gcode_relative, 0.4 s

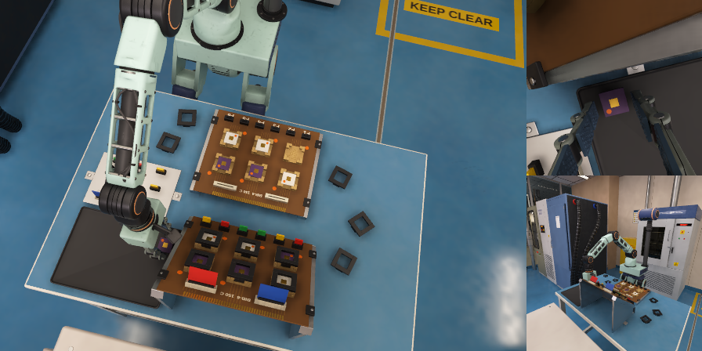R 635 21 886, 1 12 -99, 100 1 1, 49. Base. Camera 853 250 1918, -40 -2 -91, -22 97 7

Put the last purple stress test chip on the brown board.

G91 G1 X-0.2 Y0.0 Z-6.4
